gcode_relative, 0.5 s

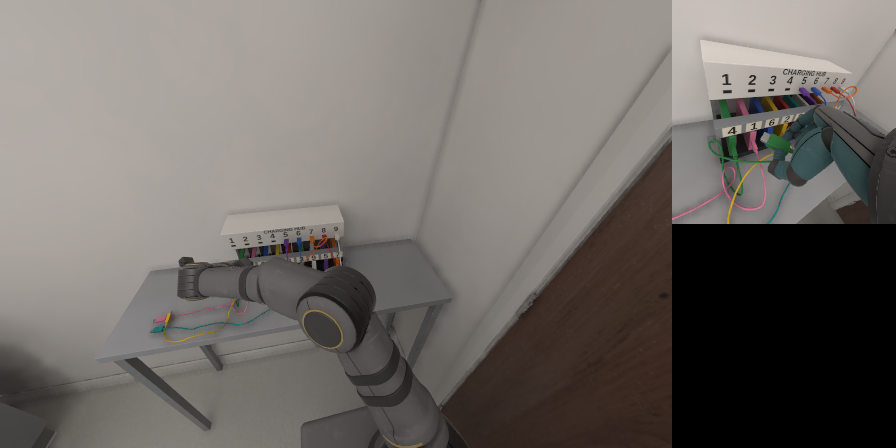R 517 327 1033, 40 28 -87, 61 -79 2, 5, tips 14 27 90, 15 50 92, 5 38 52. Base. Camera 25 142 1542, 79 -17 -59, -21 -98 0

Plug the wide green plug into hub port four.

G91 G1 X9.3 Y-51.2 Z8.4 A0.6 B-1.0 C-19.8 S0.0
M100 (thumb) -0.3 -5.3 3.1
M100 (index) -0.9 4.9 3.8
